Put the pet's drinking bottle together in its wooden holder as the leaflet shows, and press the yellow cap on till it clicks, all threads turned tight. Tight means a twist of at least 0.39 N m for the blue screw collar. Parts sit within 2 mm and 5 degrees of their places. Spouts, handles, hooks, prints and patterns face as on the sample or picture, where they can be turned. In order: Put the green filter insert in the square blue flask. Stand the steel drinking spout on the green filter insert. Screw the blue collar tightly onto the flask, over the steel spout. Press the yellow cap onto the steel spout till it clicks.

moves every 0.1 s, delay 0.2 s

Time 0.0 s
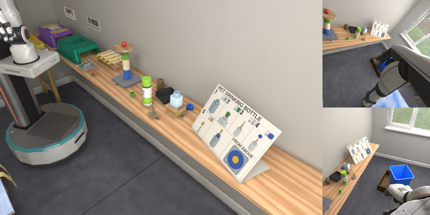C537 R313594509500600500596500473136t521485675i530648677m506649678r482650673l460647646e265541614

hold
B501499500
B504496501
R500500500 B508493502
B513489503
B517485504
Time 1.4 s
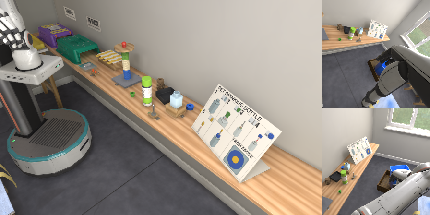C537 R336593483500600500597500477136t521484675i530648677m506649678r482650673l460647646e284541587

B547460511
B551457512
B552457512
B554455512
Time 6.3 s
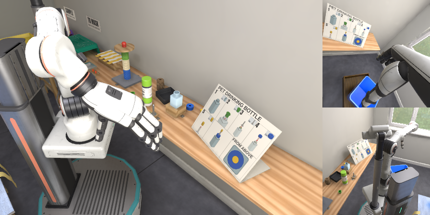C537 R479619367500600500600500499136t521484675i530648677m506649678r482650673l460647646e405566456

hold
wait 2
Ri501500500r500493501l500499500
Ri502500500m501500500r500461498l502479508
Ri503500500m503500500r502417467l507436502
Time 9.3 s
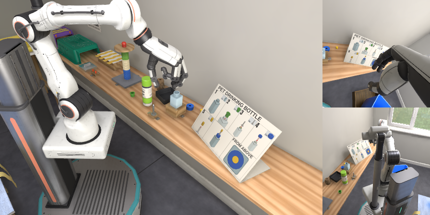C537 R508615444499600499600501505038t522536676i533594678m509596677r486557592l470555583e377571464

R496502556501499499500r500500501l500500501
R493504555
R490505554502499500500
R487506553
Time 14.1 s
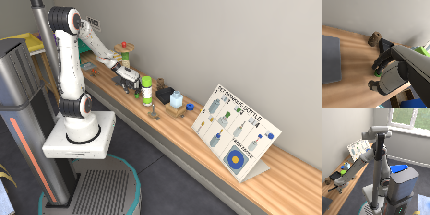C537 R454702559501600500600499508036t521537677i534597678m509591674r486557594l470555585e408568476

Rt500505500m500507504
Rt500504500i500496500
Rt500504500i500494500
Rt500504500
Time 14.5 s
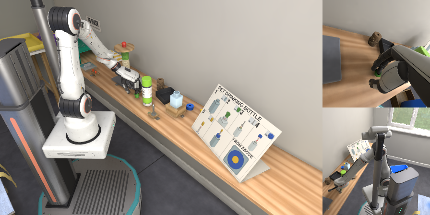C537 R454703559501600500600499508026t522543677i534590678m509591674r486557594l470555585e408568476

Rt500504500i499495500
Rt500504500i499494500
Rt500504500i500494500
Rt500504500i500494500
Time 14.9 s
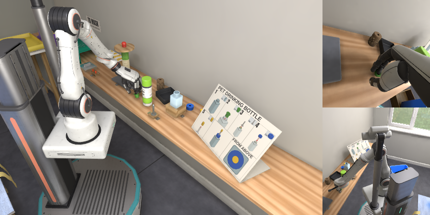C537 R454703559501600500600499508019t522548677i534584678m509591674r486557594l470555585e408568476

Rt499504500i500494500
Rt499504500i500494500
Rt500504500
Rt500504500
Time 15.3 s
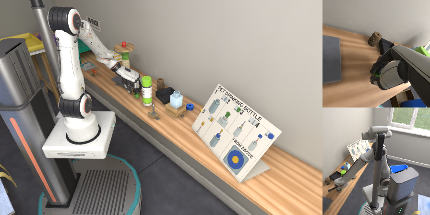C537 R454703559501600500600499508010t521553677i534576679m509591674r486557594l470555585e408568476

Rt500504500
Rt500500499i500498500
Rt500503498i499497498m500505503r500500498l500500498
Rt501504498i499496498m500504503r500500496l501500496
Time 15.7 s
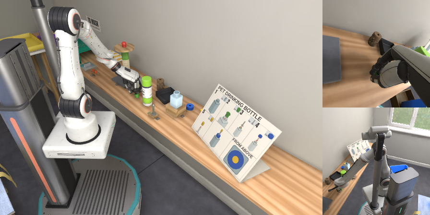C537 R454703559501600500600499508004t521557677i534573679m509591674r486557594l470555585e408568476

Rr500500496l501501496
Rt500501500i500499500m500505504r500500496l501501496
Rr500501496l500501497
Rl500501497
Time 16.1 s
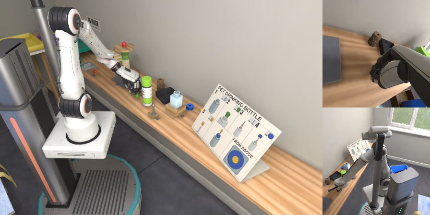C537 R454703559501600500600499508002t521558675i534572678m509591674r486557590l470556581e408568476

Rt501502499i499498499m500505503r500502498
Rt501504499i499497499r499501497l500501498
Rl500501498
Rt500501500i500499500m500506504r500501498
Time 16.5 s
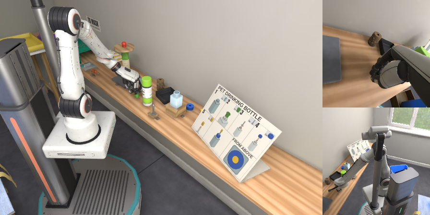C537 R454703559501600500600499508002t521558675i533572678m509591674r486558585l469558577e408568476

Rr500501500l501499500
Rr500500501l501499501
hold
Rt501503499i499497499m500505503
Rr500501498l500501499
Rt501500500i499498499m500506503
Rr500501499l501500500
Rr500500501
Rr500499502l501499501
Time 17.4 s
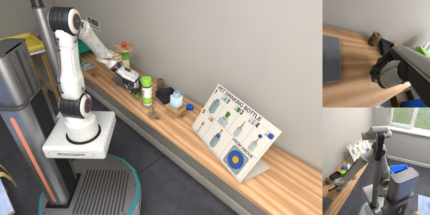C537 R454703559501600500600499508003t521558676i533572678m509591674r486559584l469558576e408568476

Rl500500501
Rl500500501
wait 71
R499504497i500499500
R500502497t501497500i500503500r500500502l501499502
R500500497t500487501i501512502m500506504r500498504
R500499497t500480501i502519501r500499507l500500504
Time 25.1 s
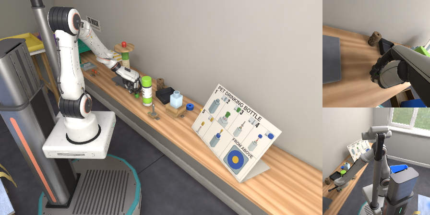C537 R454702559501600500600499508004t521557676i533572678m509592674r486558586l469557578e408568476

R500499498t500482500i500519500r500499506l500500504
R500498498t500489500i499516499m500505503r500500503
R500497498i499508499m500505502r500500502l500500502
R500496499m500504502l501499502
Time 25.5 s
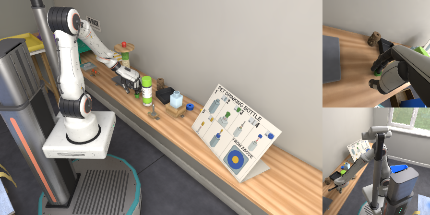C537 R454701558500600500600500508037t521537676i534594678m509596677r486557593l469556583e408568475

R500495499m500503501
R500493500m500499500
R500490499500499500500
R501487500500498500500m500498499
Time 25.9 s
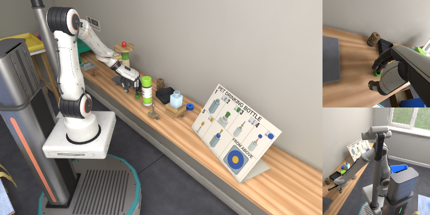C537 R454700558500600500600500507042t521535677i534597678m509600679r486557594l470555585e408568473

R501478501499495500500
R502470504497491499500
R506463511497487499500
R513463518497485499500
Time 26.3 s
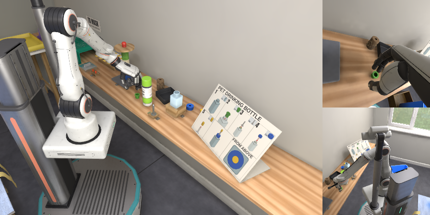C537 R455690559501600498599499515041t521535677i534597678m509598678r486557594l470555585e406567467

R522471523496484498500
R530486524496484498500
R533507515496484498500
R528524501497484498500
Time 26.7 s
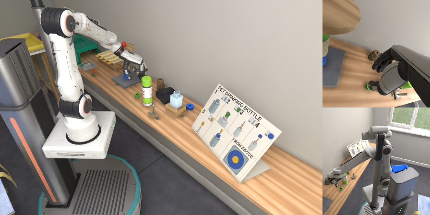C537 R465679569504600492591499541041t521535677i534597678m509598678r486557594l470555585e408567467

R512531485498484498500
R494530474498484498500
R481523471498486497500
R478514476498488498500
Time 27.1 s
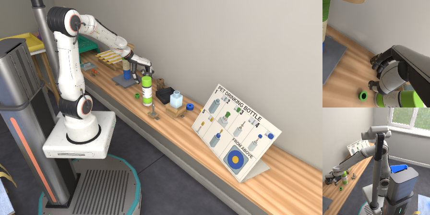C537 R468691563509599488579500562041t521535677i534597678m509598678r486557594l470555585e409567468

R482507484499492499500
R488503490499495500500
R494501495
hold
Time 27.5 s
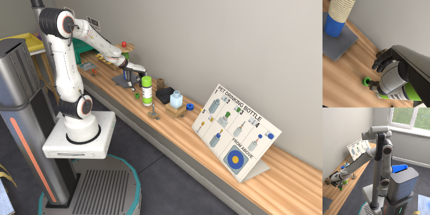C537 R462694557513598488572499570041t521535677i534597678m509598678r486557594l470555585e406566461

hold
hold
R501505496
R501510493
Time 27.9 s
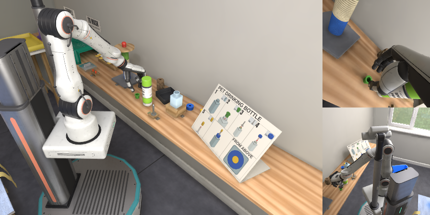C537 R462694556512598487572500570041t521535677i534597678m509598678r486557594l470555585e406566461

R501516493
R500518495
R500518497
R500513498
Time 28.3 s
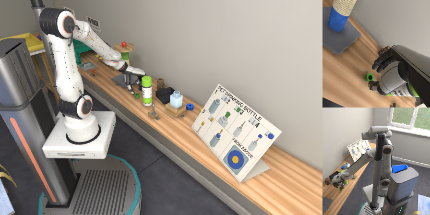C537 R462702554512598487572501570041t521535677i534597678m509598678r486557594l470555585e407566464

R500507499
hold
hold
Rt500503500i500498500m500497500
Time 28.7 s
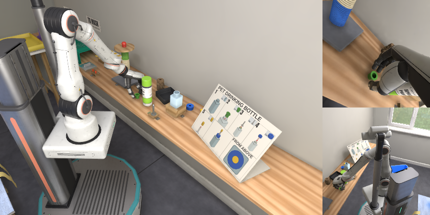C537 R462704554512598487572500570041t521535677i534597678m509598678r486557594l470555585e408567467

Rt500505500i500496500m500495500
Rt500505500i500496500m500495500
Rt500505500i500496500m500495500
Rt500505500i500496500m500495500
Rt500504500i500496500m500495500
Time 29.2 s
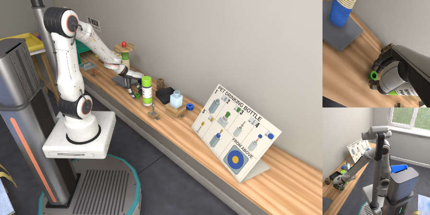C537 R462704554512598487572500570032t521540677i534593678m509593678r486557594l470555585e408567467

Rt500501500i500496500m500495500
Rt500502499i500500499m500499499r500500499
Rt501507498i500499499m500499499r500501496l500500497
Rt501508498r500500496l501500496
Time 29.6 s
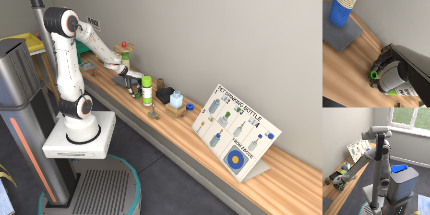C537 R462704554512598487572500570026t521541677i534590678m509588678r486557594l470555585e408567467

Ri499498500m500498499r500500496
Rt500505499i499497500r500500496l501501496
Rr499500496
Rr499500496l500501497
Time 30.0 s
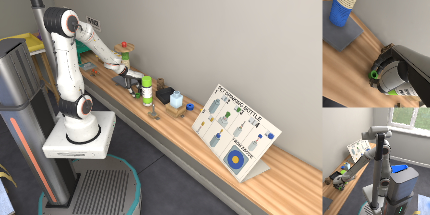C537 R462704554512598487572500570025t522544676i534592678m509589678r486557590l470556581e408567467

Rr500501496l500501497
R500499499
R500493499r500501497l500501497
R501486500500499500500
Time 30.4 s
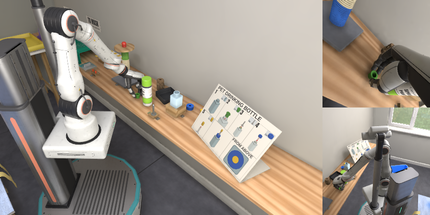C537 R462704554512598487572500570025t521544676i533591678m509589678r486558584l470557576e408567467

R505475506500497500500r499502498l500501499
R510467512500494500500
R518463519500492500500
R525463523500492500500
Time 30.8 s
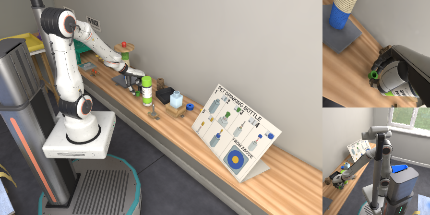C537 R464697556513598488569500572025t521544676i533591678m509589678r486559582l469558574e406566462

R532464524500492500500
R535467521500492500500
R540469516500493500500
R542471509501493500500
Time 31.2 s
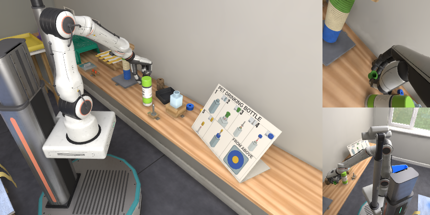C537 R475682566514598489560501580025t521544676i533591678m509589678r486560582l469559574e409566464

R544473499501493500500
R545476489501493499500
R543481477501494499500
R539487467500494499500
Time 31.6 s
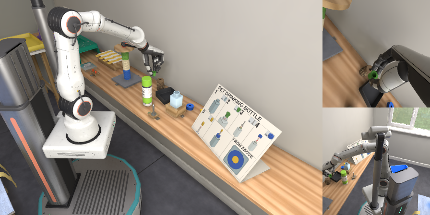C537 R494670569514599490552501586025t521544676i533591678m509589678r486560582l469559574e413567468

R535490460500494499500
R529494455500494499500
R524497452500493499500
R521498450500493500500
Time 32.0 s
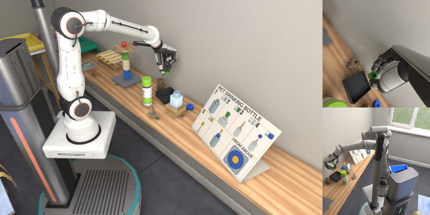C537 R512664552515599493543500590025t521544676i533591678m509589678r486560582l469559574e415567465

R518499449500493500500
R515501449499494500500
R512502451499494500500
R509502457499494500500
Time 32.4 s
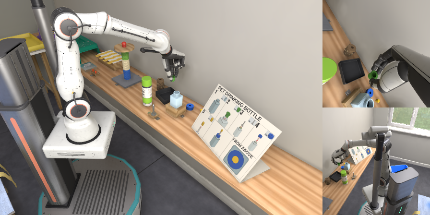C537 R520664534516599495535499594025t521544676i533591678m509589678r486560582l469559574e414567461

R506502469498495500500
R502502481
R500501492
hold
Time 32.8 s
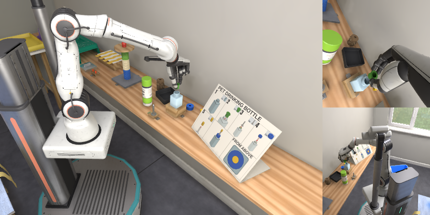C537 R524665517517598496527499596025t521544676i533591678m509589678r486560582l469559574e415567460

R499499500
hold
hold
hold
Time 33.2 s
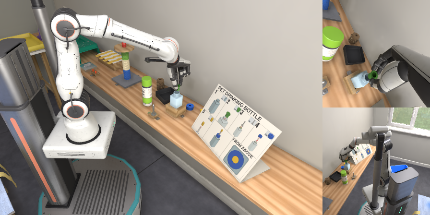C537 R524665517517598495527500596025t521544676i533591678m509589678r486560582l469559574e415567460

hold
R499500499
hold
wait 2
R501502499499499505500
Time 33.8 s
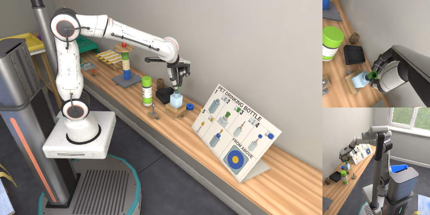C537 R523665517517598495527500596025t521544676i533591678m509589678r486560582l469559574e415567460

R502504499497500511500
R504506499496500513500
R504506500496500512500
R503506501497500508500
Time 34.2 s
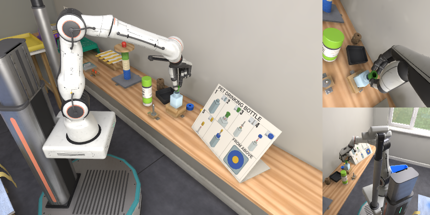C537 R524667517504600491526507596025t521544676i533591678m509589678r486560582l469559574e423568462

R502504501
R501503500
R500503500501500498500
R497505499504500493500
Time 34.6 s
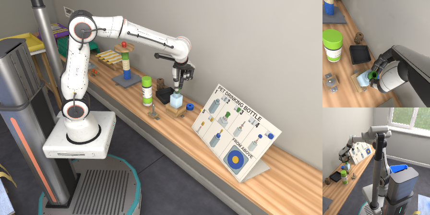C537 R525669517497599488526512596025t521544676i533591678m509589678r486560582l469559574e429570464

R495505497505500489500
R493506496505500488500
R494507497504500490500
R496506497503500494500
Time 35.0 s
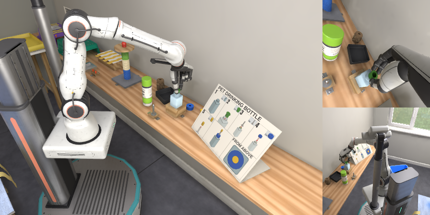C537 R524672517510599494526503596025t521544676i533591678m509589678r486560582l469559574e422568462

R499503498
R500501499501500500500
hold
hold
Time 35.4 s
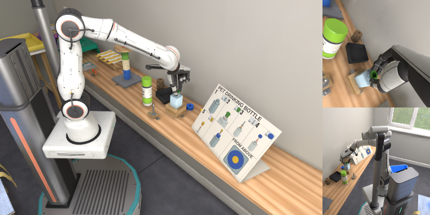C537 R523674516515599497527499596025t521544676i533591678m509589678r486560582l469559574e419567461

Rt500503499
Rt500501500i500499500m500499500
Rt500499500i500501500m500501500
Rt500499500m500502500
Rt500498500i500502500m500502500
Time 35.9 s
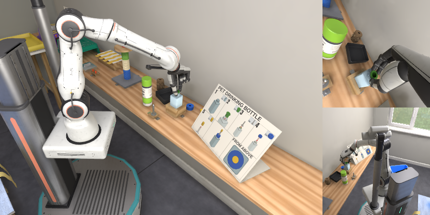C537 R524674516515599497527499596026t521543676i534591678m509589678r486560582l469559574e419567461

Rt500497500i500503500m500503500
R499499499t500494500i500506500m500506500r500499502l500499502
Rm500506500l500500504
Ri500503500r501496505l501498507
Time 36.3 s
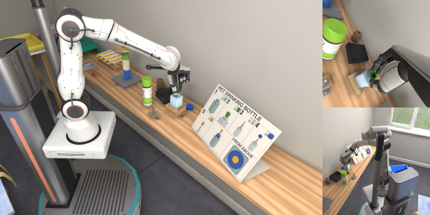C537 R524674516515599497527499596032t521540676i534594678m509592678r486560582l469559574e419567461

Rr501496505
R500498499r500497505l500499503
R499493499r500500503l500500502
R498485499500499500500t500503500i500496500m500497500r499502505l501499503
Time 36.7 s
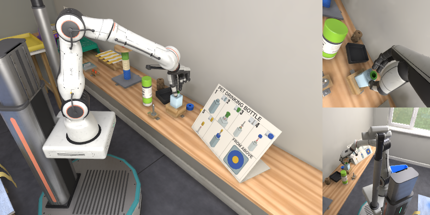C537 R523674516515599497527499596040t521536676i534598678m509597678r487555588l469556581e419567461

R495476498500493501500t500505500i500494500m500495500l501499503
R489471497499487503500i500494500m500495500
R478474495499483504500t500504500i500494500m500495500r500501501
R468483493499482505500t500503500i500495500m500495500
